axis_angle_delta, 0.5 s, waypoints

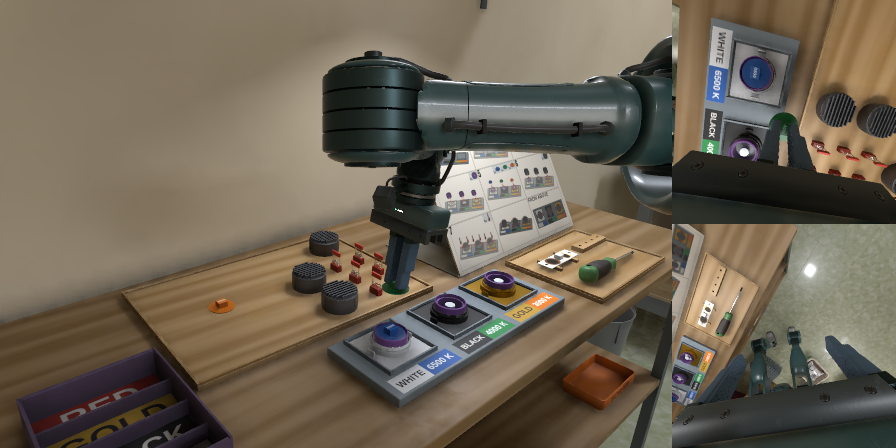R 399 -119 312, 0 0 -100, 0 -100 0, 110. L 219 484 82, -12 13 -98, 72 70 1, 12. Base. Camera -494 521 447, 93 7 -37, 8 -100 1

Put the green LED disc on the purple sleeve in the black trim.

right position: 0.0 0.0 0.0
left position: 0.9 -8.3 -1.5; rotation: -0.60 0.21 0.77 0.8; gripper: 0.8
base: 0.0 0.0 0.0
